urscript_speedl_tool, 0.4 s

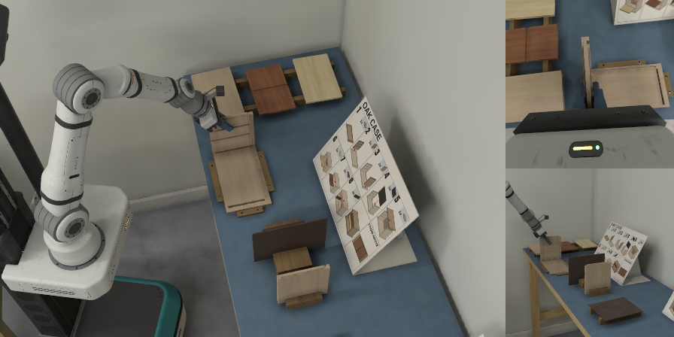R -137 1544 1294, 56 82 13, 22 0 -98, 12. Base. Camera 1680, -3 81 59, 100 4 0

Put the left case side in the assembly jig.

speedl(in_tool([-0.008, 0.001, 0.012, 0.00, 0.00, 0.00]), a=5)
rq_move(255)
set_base([0.000, 0.000, 0.000])
